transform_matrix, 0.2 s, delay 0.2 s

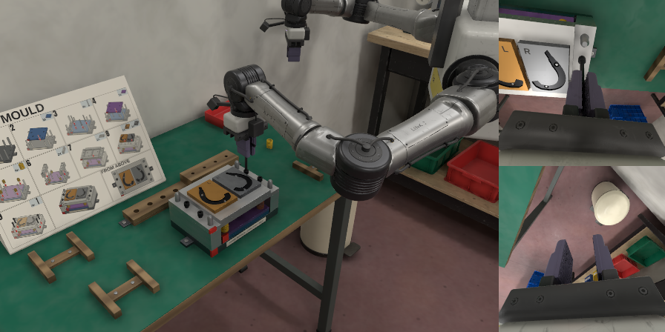R 521 -217 187, 0 0 -100, 27 -96 0, 31. L 548 343 153, -2 1 -100, -59 -81 1, 6. Base. Camera 321 1276 754, 19 -81 -56, -97 -23 1
right matrix: 0.964 0.265 -0.001 0.521 0.265 -0.964 0.001 -0.217 -0.001 -0.002 -1.000 0.187; gripper: 0.031
left matrix: 0.808 -0.589 -0.018 0.548 -0.589 -0.808 0.007 0.343 -0.019 0.005 -1.000 0.153; gripper: 0.006
base: 0.000 0.000 0.000

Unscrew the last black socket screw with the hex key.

left matrix: 0.950 0.312 -0.018 0.548 0.312 -0.950 -0.011 0.343 -0.020 0.005 -1.000 0.153; gripper: 0.000
